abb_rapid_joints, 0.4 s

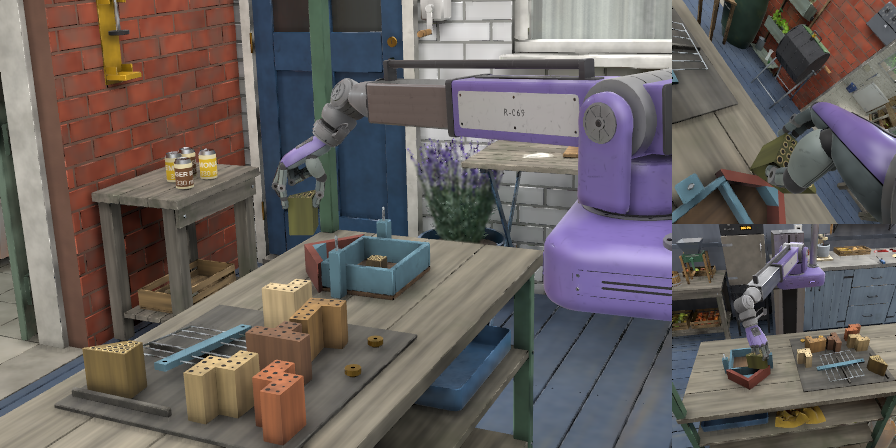R joints 31 86 216 31 -64 -59, 749 -300 180, 0 0 -100, 94 34 0, 44, tips 15 17 122, 24 77 123, 6 76 123, -8 28 64, -17 31 56. Torso joints 710. Base. Camera -125 1373 674, 41 -87 -28, -91 -42 -5
MoveAbsJ [30.5,86.0,215.8,31.3,-63.9,-58.9], vmax, fine, tool0;
g_MoveTo 44.1;
Set_thumb [15.5,17.4,122.0];
Set_index [23.6,77.0,123.0];
Set_middle [5.6,76.1,123.1];
Set_ring [-7.7,28.4,64.5];
Set_little [-16.7,31.1,56.4];
Set_torso [710.0];
Set_base [0.0,0.0,0.0];

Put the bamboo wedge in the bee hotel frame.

MoveAbsJ [34.6,85.9,206.5,25.3,-56.9,-45.1], vmax, fine, tool0;
g_MoveTo 29.2;
Set_thumb [15.9,44.4,114.0];
Set_index [22.1,66.7,121.1];
Set_middle [5.3,56.7,117.2];
Set_ring [-8.0,28.4,63.6];
Set_little [-16.3,31.2,57.2];
